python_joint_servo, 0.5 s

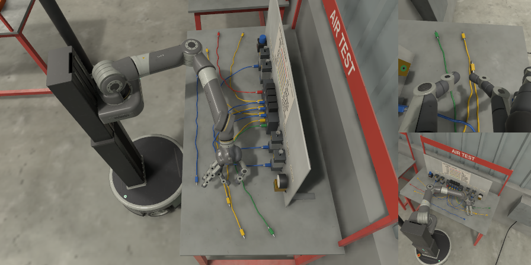R joints -18 96 -84 105 78 55 89, 484 -479 112, -3 -63 -78, -99 14 -7, 20, tips 0 -23 176, 30 125 157, 0 20 178, -30 125 157. Torso joints 871. Base. Camera 342 -923 1368, 3 50 -87, 97 -21 -8
arm.servo_j([-0.322, 1.677, -1.464, 1.839, 1.365, 0.960, 1.560])
arm.gripper.move(0.020)
arm.move_thumb(0.000, -0.023, 0.176)
arm.move_index(0.030, 0.125, 0.157)
arm.move_middle(0.000, 0.020, 0.178)
arm.move_ring(-0.030, 0.125, 0.157)
torso.move(0.871)
base.move(0.000, 0.000, 0.000)

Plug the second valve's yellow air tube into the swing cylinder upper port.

arm.servo_j([-0.304, 1.790, -1.436, 1.768, 1.296, 0.947, 1.742])
arm.move_middle(0.000, 0.021, 0.178)
arm.move_ring(-0.030, 0.124, 0.157)
torso.move(0.870)
